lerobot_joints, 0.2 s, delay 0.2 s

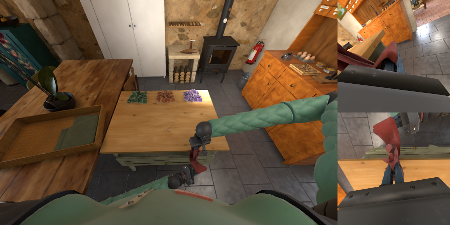R joints 77 51 -118 136 54 -71 -100, 432 -179 907, 0 0 -100, -24 97 0, 7. L joints -1 23 -68 104 158 0 167, 339 -220 753, 36 -92 -15, -71 -17 -68, 4. Torso joints 853. Base. Head 0 50. Camera 136 -3 1608, 64 0 -77, 0 -100 0
{"right_j1.pos": 76.5, "right_j2.pos": 51.1, "right_j3.pos": -118.2, "right_j4.pos": 136.0, "right_j5.pos": 54.3, "right_j6.pos": -71.1, "right_j7.pos": -100.4, "right_grip.pos": 6, "left_j1.pos": -0.9, "left_j2.pos": 23.5, "left_j3.pos": -67.9, "left_j4.pos": 104.0, "left_j5.pos": 157.5, "left_j6.pos": -0.1, "left_j7.pos": 166.6, "left_grip.pos": 3, "t1.pos": 853.5, "forward.pos": 0.0, "left.pos": 0.0, "turn_left.pos": 0.0, "pan.pos": -0.1, "tilt.pos": 49.9}

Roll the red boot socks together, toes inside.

{"right_j1.pos": 76.6, "right_j2.pos": 51.2, "right_j3.pos": -118.2, "right_j4.pos": 136.0, "right_j5.pos": 54.2, "right_j6.pos": -71.1, "right_j7.pos": -100.6, "right_grip.pos": 4, "left_j1.pos": -2.1, "left_j2.pos": 25.2, "left_j3.pos": -67.1, "left_j4.pos": 110.0, "left_j5.pos": 157.6, "left_j6.pos": 0.0, "left_j7.pos": 166.5, "left_grip.pos": 0, "t1.pos": 853.5, "forward.pos": 0.0, "left.pos": 0.0, "turn_left.pos": 0.0, "pan.pos": -0.1, "tilt.pos": 49.9}
